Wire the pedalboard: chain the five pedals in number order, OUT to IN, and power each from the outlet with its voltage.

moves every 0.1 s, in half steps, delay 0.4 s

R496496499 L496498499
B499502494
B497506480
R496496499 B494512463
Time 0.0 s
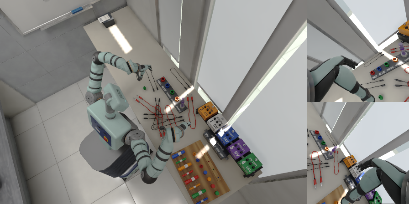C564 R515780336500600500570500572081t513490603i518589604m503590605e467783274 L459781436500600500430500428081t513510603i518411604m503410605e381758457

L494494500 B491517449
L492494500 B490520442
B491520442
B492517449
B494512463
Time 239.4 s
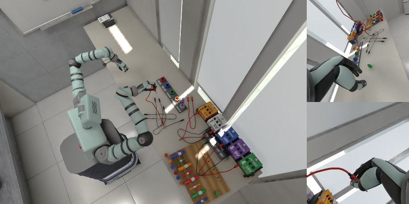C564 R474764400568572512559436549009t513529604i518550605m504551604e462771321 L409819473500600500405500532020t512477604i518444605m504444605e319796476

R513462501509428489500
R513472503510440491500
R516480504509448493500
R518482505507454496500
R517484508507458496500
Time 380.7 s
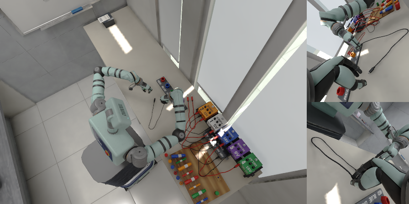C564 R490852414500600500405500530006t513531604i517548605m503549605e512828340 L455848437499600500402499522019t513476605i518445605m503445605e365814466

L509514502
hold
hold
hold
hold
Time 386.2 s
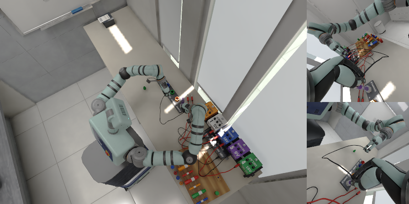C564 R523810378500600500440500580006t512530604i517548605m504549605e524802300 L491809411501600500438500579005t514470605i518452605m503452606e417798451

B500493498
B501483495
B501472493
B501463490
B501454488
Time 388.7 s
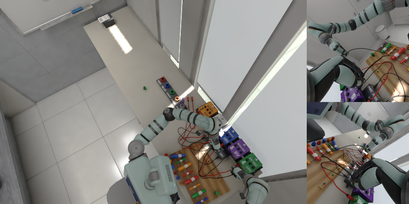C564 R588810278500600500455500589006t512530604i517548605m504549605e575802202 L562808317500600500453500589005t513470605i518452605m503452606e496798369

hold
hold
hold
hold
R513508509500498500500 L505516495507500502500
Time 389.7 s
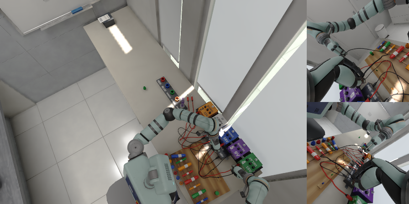C564 R590811280500600500454500589006t512530604i517548605m504549605e575803203 L563811316499600504453496588005t513470605i518452605m503452605e497798368

R531550514 L511590487520502513500
R525550508499502498500 L508590490518504514500
R519548503499506498500 L504590493513504511500
R515542500502508499500 L501590498507502509500t501486495m501504498
R509530502502508499500 L497586505504502505500
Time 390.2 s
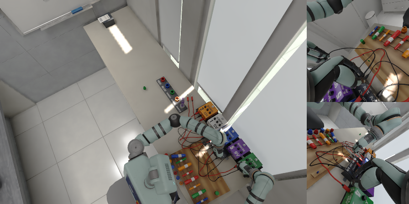C564 R602824286500600500452500588006t512530604i517548605m504549605e576808213 L569834313487596527457471585005t513470605i518452605m503452605e505802359

R504520505499508498500 L493576512
R501512504499508498500 L492554515
R499504502500506500500 L494532514
R498500501500504500500 L494516510
Rt502511497i500493497m500496498 L495508505
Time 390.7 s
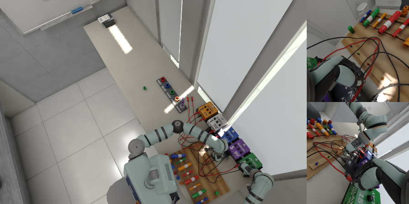C564 R608836287500600500457500590006t512530604i517548605m504549605e576816214 L571860313479591535462459583005t513470605i518452605m503451605e509814352

hold
hold
hold
hold
L501500504498498501500
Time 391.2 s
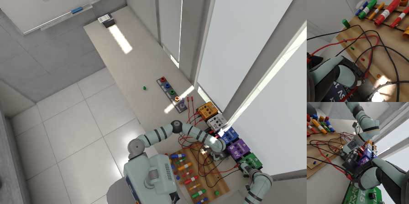C564 R608838288500600500461500592006t513530604i518548605m504549604e576817214 L570867316480591536462459583006t512470604i518452605m503451605e507820354

L505500505
L503500503498500501500
hold
hold
L498498501499506502500t502485495i499509497m500507498
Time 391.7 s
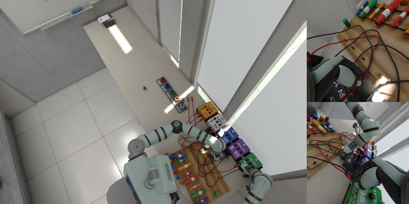C564 R608838288500600500461500592006t513530605i518548605m504549604e576817214 L571867316479591535462459583006t512470604i518452605m503451605e507820354

L499496502497510505500t502483494
L499496504497508503500i500510496m500507497
L502496506
L504496507500500500500
L505498509
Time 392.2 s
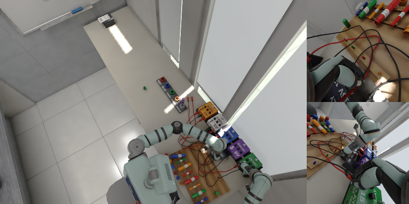C564 R608838288500600500461500592006t513530605i518548605m504549604e576817214 L571867317479591535465460585005t513470605i517452605m503451606e508820353

L504498507
L504498507
hold
Rt500512496m500496499
hold
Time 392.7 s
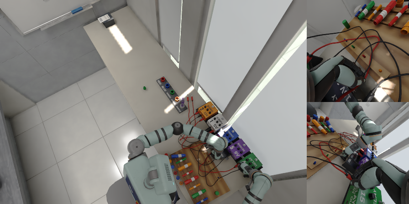C564 R608838288500600500461500592006t513530605i518548605m504549604e576817214 L572867318479592534467461586005t514469605i519452605m503451606e509820351

hold
hold
Lt500478490i498514494m501509496
L504498505t501476489i498515493m501510495
L506498507
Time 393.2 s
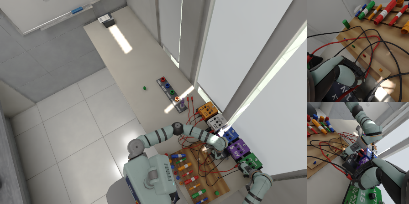C564 R608838288500600500461500592006t513530605i518548605m503549605e576817214 L573867318479592534468461586005t515469605i519452605m503451606e509820351

L507498509
hold
hold
hold
L504498507t500474487i496516493m500511495
L507496509t500473486i496517492
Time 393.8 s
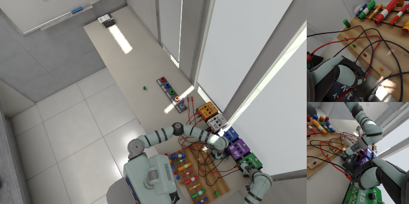C564 R608838288500600500461500592006t513530605i518548605m503549605e576817214 L573867318479592534468461586004t517468604i520452605m504451606e509820350

L507496511t500473486i496518492
L507498511i497519491m500512494
L507498511
hold
hold
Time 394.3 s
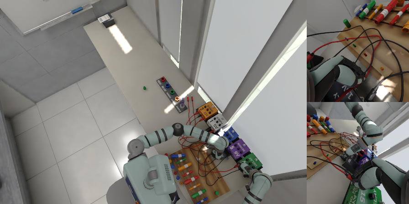C564 R608838288500600500461500592006t513530605i518548605m503549605e576817214 L574867318479592534468461586003t517466604i519451606m504451606e510820349

hold
L497498505t499478489i498519492m500511495
L493498504t498489495i499510495m500506496
Lt497503500i499500499m500499498
L495498504t497508501i500497500m500497499
L494494502t496509501i499497500
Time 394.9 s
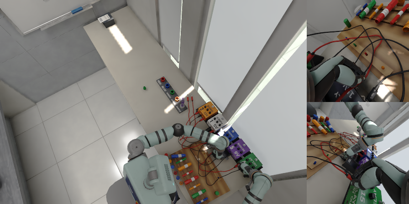C564 R608838288500600500461500592006t513530605i518548605m503549605e576817214 L574867319479592534468461586002t517465603i518450606m504451606e510820349

L494492500t496508501m500498500
L493482498t496506501
R496496499 L492468494t497505501
R491496496500496500500 L492454486501496496500t498503500
R487498491500490500500 L496442478500494492500t500501500
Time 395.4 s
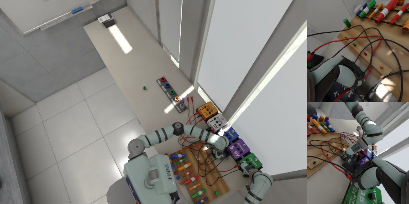C564 R608838288500600500461500592006t513530605i518548605m503549605e576817214 L574867319479592534467461586011t515471604i518448606m504448605e509820350

R489506489500480500500 L499420482490496486500t501498500
R489512489500474500500 L503404489482500480500t501499500i500498500m500499500
R490518494499476498500 L515408500476504471500
R493522498499480498500 L527420507472506464500
R496522499500488500500 L541436514470508460500
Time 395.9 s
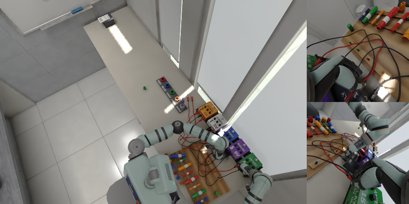C564 R607838287500600500458500591006t513530605i518548605m503549605e576817213 L573858316481592534464461585018t511477605i517447605m504447605e509815352

R498522499 L552448517470512458500
R498524499 L567464519472514460500
R498522501 L578476520476514465500
R498514501 L564488515483510476500
R498506499 L542496511491506484500
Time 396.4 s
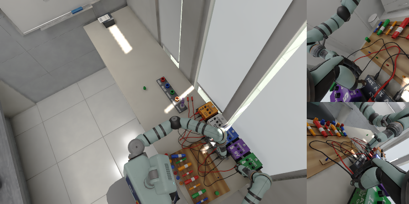C564 R606844285500600500441500581006t513530605i518548605m503549605e576820215 L580835315510599512461493592018t512476605i517445605m504446605e505812359

L521498507
L502498501
hold
hold
hold
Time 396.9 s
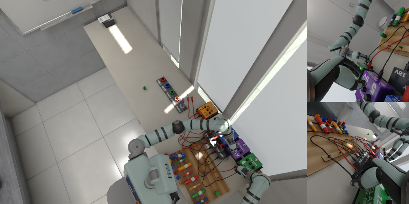C564 R606850285500600500441500581006t513530605i518548605m503549605e576823215 L599830319535593491473520594018t512476605i517445605m504446605e510814351

hold
R496496501
L494498500
hold
L494496500
hold
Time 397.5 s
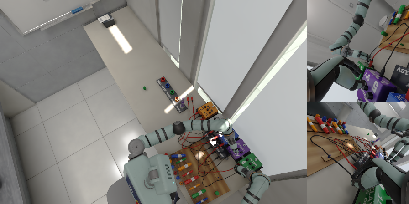C564 R606849285500600500441500581006t513530605i518548605m503549605e575823215 L600830319537593491473520594018t512476605i517445605m504446605e510813350

hold
R501496502500492500500t501514495i499492497m500495497
R505496503500486500500t502515494m500494497
R505496505t502516494i499491496
R505496505499498498500
R505496503i500490496
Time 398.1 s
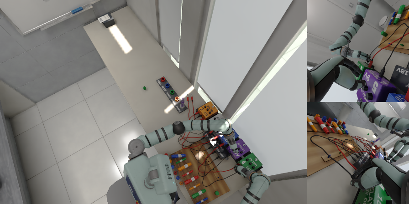C564 R606849285500600500440500580006t513530605i518548605m503549605e576823215 L600830319537593491473520594018t512476605i517445605m504446605e510813350

R507496502
R505498503
R505498503
hold
Rt499515494
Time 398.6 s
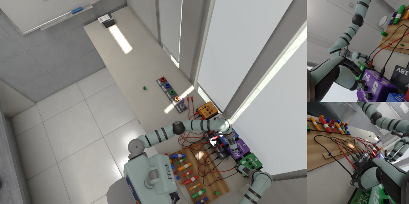C564 R608849286500600500436500577005t514531604i518548605m503549604e576822219 L599830319537593491473520594018t512476605i517445605m504446605e510813350

hold
hold
R501498504t499521491i498486494m501492496
R501500504t500522490i498485493m501491496
R505500505
R507498504t499522490
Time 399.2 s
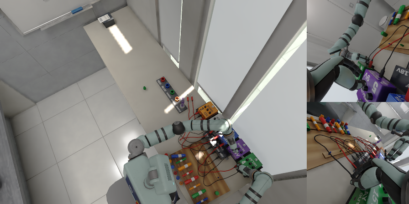C564 R609849286501600500436500577005t514531604i519548605m503549605e576821221 L599830319537593491473520594018t512476605i517445605m504446605e510813350

hold
hold
R509500504t499523489i499482492m500490496
R511500503t499525488i499480491m500489495
R509500504t502527487i500481492m501490496
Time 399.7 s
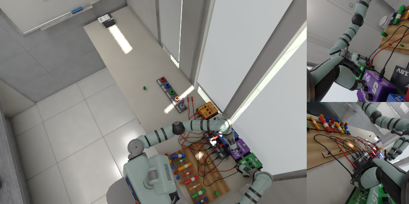C564 R609849287500600500436500577004t515532604i518549605m504549605e576821222 L599829319537593491473520594018t512476605i517445605m504446605e510813350

R509500504t503527486
hold
hold
R504502501
Rt499526487i503479491
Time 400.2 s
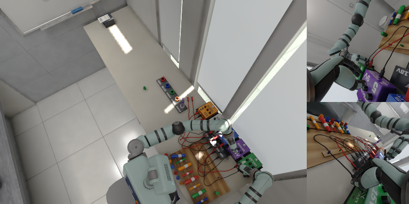C564 R610850287500600500436500576004t514533604i516549605m503549605e576821223 L599829319537593491473520594018t512476605i517445605m504446605e510813350

Rt498525487
R506502500
R506502500
R506502500
hold
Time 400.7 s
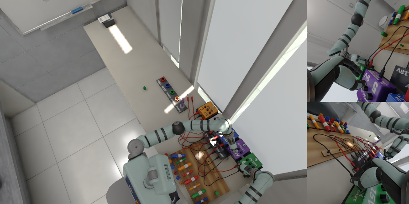C564 R611849288501600500435500576004t517534604i514551606m504550605e576820224 L599829319537593491473520594018t512476605i517445605m504446605e510813350

R506502500
hold
hold
R499502498t496519491i500483493m499492496 L497498511499492502500t501502500i500498500m500498500
R496504495t498507498i500494498m500497499 L492498525497484505500t501503500i500497500m500497500
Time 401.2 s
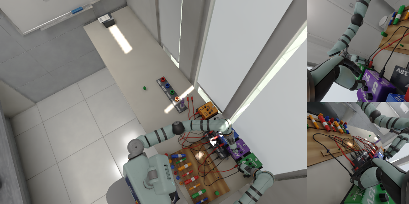C564 R611849288500600500436500577004t518534604i517551606m505550605e576820225 L599829319537593491473520594018t512476605i517445605m504446605e510813350

Rt501500500i499501500m500501500 L489496534496478507500m500497500
R497500497t500499500i499501500m501501500 L486492539496474509500
R495498497t500499500i499501500m500502500 L484492542496472509500
R495494497t500498500i500502500m500502500 L483492544496472509500
R493484496t500497499i500503499m500504500 L483492544494472510500
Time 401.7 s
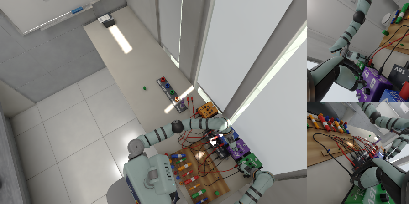C564 R611850288501600500436500577005t518533604i518552606m504550605e576820224 L598830323535593493465520591022t513478605i517443605m504444605e509814352

R488470493 L483492544494472508500e481492528
R481450491500506500500t499497500i500500499m500501500 L483492544494472508500
R473436491500516500500t497494501i500501500m500501500 L483492544492470508500
R449440489500534500500t496495501m499501500 L483494544492470508500
R425450490501550502500t496496501 L484494546494472508500
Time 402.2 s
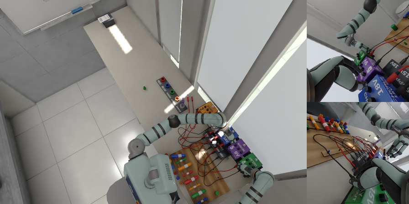C564 R611848287501600500436500577012t518530604i517555606m505554605e576820223 L595829335527596497440520578024t513479605i517442605m504442606e503815362

R413464493501558502500i501500500 L484492546494472508500
R410478498501562502500 L483492544491472507500
R412486505501562502500t499499500i500499500 L485494544491472505500
R418490512502560501500 L486496541491476505500
R437494513502548501500 L488496532493482504500
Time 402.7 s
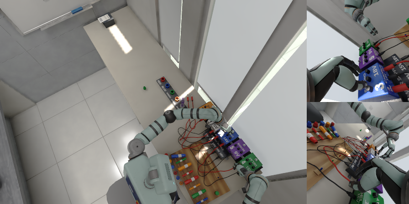C564 R598834284501600499462501592019t514524605i517556605m504556605e576816208 L591827347521598497420519557024t513479605i517442605m504442606e496813370

R459496509501530504500 L491496521497486503500
R480496503501514502500
L498496501500498500500
L498496499
hold
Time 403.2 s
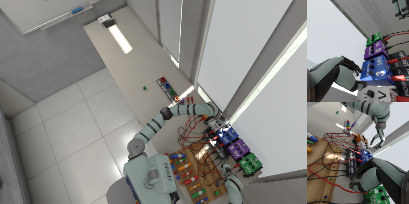C564 R578831286501600500512500599020t513523605i518555605m504556605e573811194 L588827358517598494409518536024t513479605i517442605m504442606e491812375

hold
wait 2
L499496498
R498498499
hold
hold
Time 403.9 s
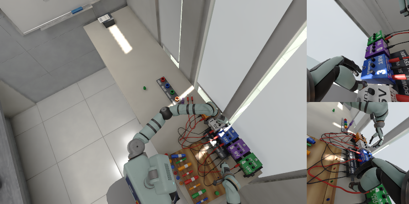C564 R577831286500600500516500599020t513523605i517555605m504556605e573810193 L587827358517598494408518534024t513479605i517442605m504442606e490812376

hold
R498490501 L496490499
R496474499e494470500 L493472498e503486487
R495456497e486444495 L493452498501500498500e504470476
R493444498501502498500e485436498 L493442498e504458468
R493448498e486444502 L495452497e507460465
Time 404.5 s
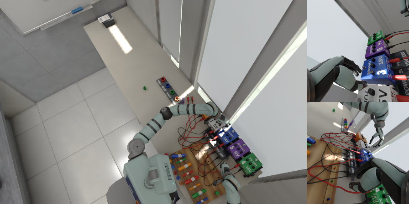C564 R577831286500600500516500599020t513523605i517555605m504556605e573810193 L588826358517598494408518534024t513479605i517442605m504442606e491811375

R500458500500500500500e488452503 L498462501e509464464
R503476503499500502500e491462505 L503480503e507472467
R503494503e495482505 L503498503499500502500e510490475
R501502502 Le509504487
L498500501
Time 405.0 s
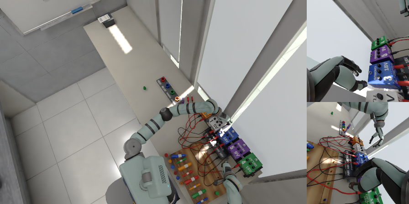C564 R576819286501600500517499599020t513523605i517555605m504556605e569796192 L587813358518598494408519534024t513479605i517442605m504442606e491803370

hold
hold
hold
B500505500
B499515500
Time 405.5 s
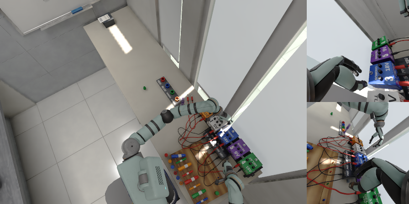C564 R577818286500600500517500599020t513523605i517555605m504556605e568791192 L588813358516598493408518534024t513479605i517442605m504442606e492800366

B499526500
B499537500
B498546501
B497554501
B497559501
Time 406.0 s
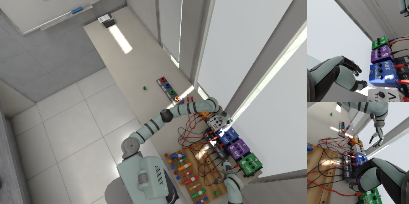C564 R575818289500600500517500599020t513523605i517555605m504556605e566791195 L586813361516599494408517534024t513479605i517442605m504442606e490800368

B498563501
B498565501
B497565500
B497563501
B498559501
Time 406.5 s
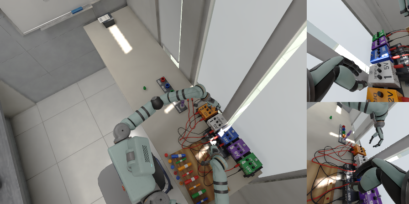C564 R559818314500600500516500599020t513523605i517555605m504556605e552790217 L570813386517598494408518534024t513479605i517442605m504442606e476800390

B498552501
B498544500
B498535500
B499525500
B499514501
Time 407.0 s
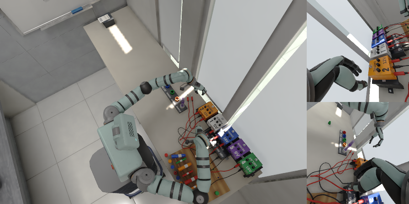C564 R540817344501600500516500599020t513523605i517555605m504556605e534791246 L550813416517598494408518534024t513479605i517442605m504442606e457800420

hold
hold
hold
hold
hold
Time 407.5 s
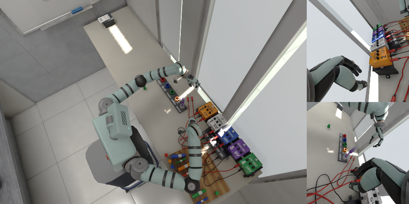C564 R532818356501600499516500599020t513523605i517555605m504556605e524791261 L542813428517598494408518534024t513479605i517442605m504442606e447800434

hold
hold
hold
hold
L499522502
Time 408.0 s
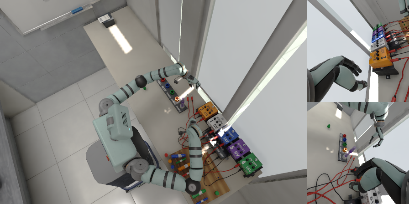C564 R532818355500600500516500599020t513523605i517555605m504556605e524791261 L543813427517598494407518534024t513479605i517442605m504442606e447800434

L500552506
L500582508500498500500
L503600510501496502500
L505606511
L503606512
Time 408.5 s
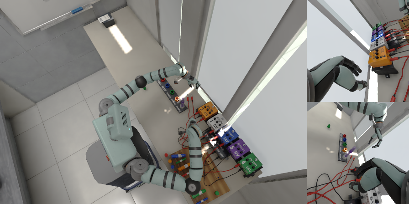C564 R532818355500600500516500599020t513523605i517555605m504556605e524790261 L543817428517598494407518534024t513479605i517442605m504442606e447801434

L503606512502498499500
L503602510502496501500
L500572506
L499538502
L498512501
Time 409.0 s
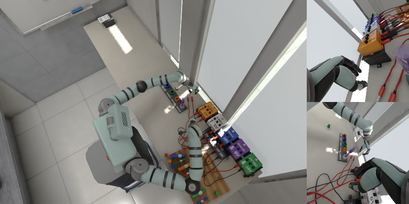C564 R532818355500600500516500599020t513523605i517555605m504556605e524791261 L545845431516599494407517532024t513479605i517442605m504442606e445815432

hold
hold
hold
L496496499
L495500497t500499500i500501500
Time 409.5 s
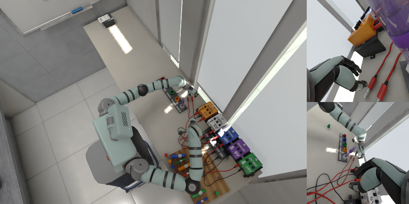C564 R532818355500600500516500599020t513523605i517555605m504556605e524790261 L546860432515599495406516531024t513479605i517442605m504442606e447821427

L496516493500496500500
L494532487498494501500
L495540489498494499500
L496540495
L496530499
L496516499t500496500i500503500m500503500
Lt500494500i500505500m500506500
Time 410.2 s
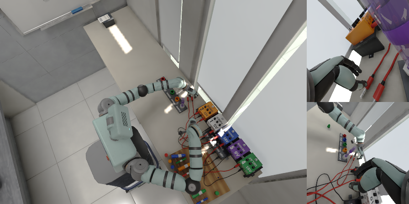C564 R532818355500600500516500599020t513523605i517555605m504556605e524791261 L545864431515599495405515528023t513478605i517443605m504442606e446823427

Li500505500
Lt500494500i500505500m500506500
Lt500494500i500502500m500506500
Lt500499500i500500499m500506500
Lt500500499m500506499
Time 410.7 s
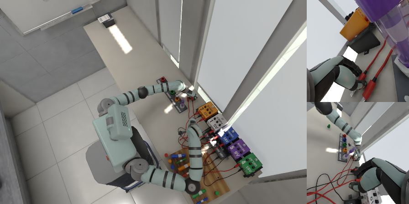C564 R532817355500600500516500599020t513523605i517555605m504556605e524790261 L545871430515599495405516527018t513476605i517445605m504445606e446826425

Lt500491497i500506498m500502498
Lt501484495i500510498m500504497
Lt502478493i500513497m500505497
Lt502480493m500506497
Li499512495
